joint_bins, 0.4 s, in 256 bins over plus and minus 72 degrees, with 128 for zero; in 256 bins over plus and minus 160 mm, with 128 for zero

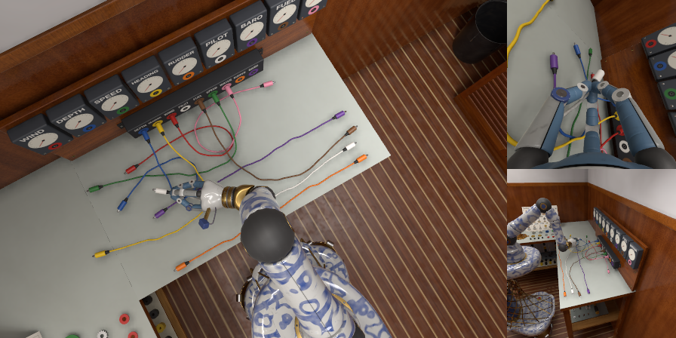R joints -7 49 -11 123 -57 -76 71, 561 181 937, 56 79 -27, 78 -39 49, 0, tips 0 -7 148, 4 3 147, -7 6 149. Torso joints 562. Base. Camera 342 50 2018, 16 -9 -98, -50 -87 0

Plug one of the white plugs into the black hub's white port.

131 127 128 129 153 130 128 2 128 131 126 125 126 126 132 126 125 128 128 128 128
